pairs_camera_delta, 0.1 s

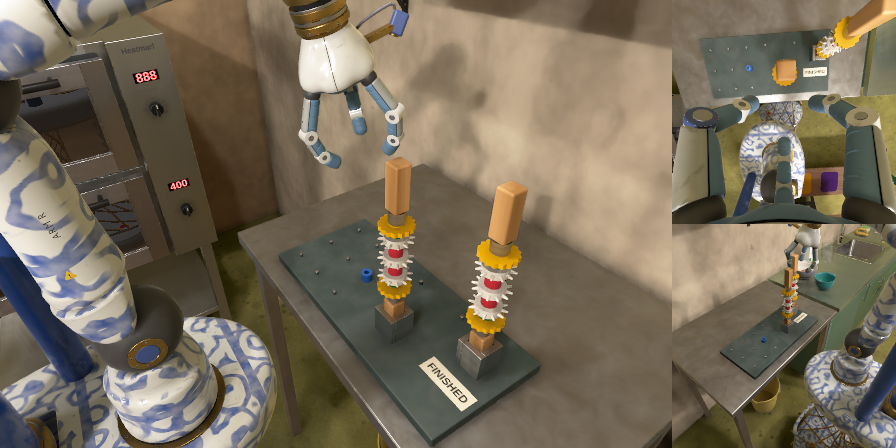R 31 -105 573, 29 71 65, -2 68 -73, 64, tips 0 -40 147, 35 19 147, -35 20 147. Base. Camera 661, -5 -81 -58

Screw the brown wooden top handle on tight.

done
